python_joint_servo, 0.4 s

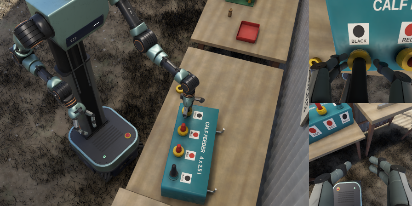R joints -45 0 132 -1 -47 91, 331 -240 231, 64 -1 -77, -1 -100 0, 42, tips 0 -31 146, 12 29 147, -12 29 147. L joints 38 -2 43 -2 -82 117, 600 214 162, -1 0 -100, 43 -90 0, 60, tips 0 39 145, 12 -38 147, -12 -38 147. Torso joints 917. Base. Camera 1213 -642 1685, -42 41 -81, 73 68 -3
right.servo_j([-0.782, 0.002, 2.297, -0.011, -0.816, 1.593])
right.gripper.move(0.042)
right.move_thumb(0.000, -0.031, 0.146)
right.move_index(0.012, 0.029, 0.147)
right.move_middle(-0.012, 0.029, 0.147)
left.servo_j([0.671, -0.041, 0.748, -0.033, -1.424, 2.042])
left.gripper.move(0.060)
left.move_thumb(0.000, 0.039, 0.145)
left.move_index(0.012, -0.038, 0.147)
left.move_middle(-0.012, -0.038, 0.147)
torso.move(0.917)
base.move(0.000, 0.000, 0.000)

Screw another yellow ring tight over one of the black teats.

right.move_index(0.012, 0.029, 0.146)
left.servo_j([0.668, -0.039, 0.754, -0.030, -1.424, 2.603])
left.move_thumb(0.000, 0.040, 0.145)
left.move_middle(-0.012, -0.037, 0.147)
